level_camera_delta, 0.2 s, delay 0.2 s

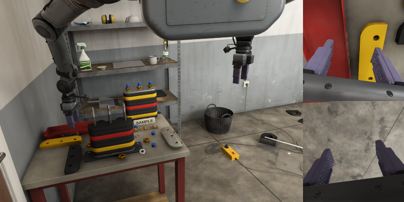R 409 280 969, 0 100 0, 70 0 71, 76. L -440 482 1000, 0 100 0, 2 0 -100, 70. Base. Camera 573, -2 36 93, 100 5 0

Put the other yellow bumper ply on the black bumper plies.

R500500499 L471500457500482500500 B500500500
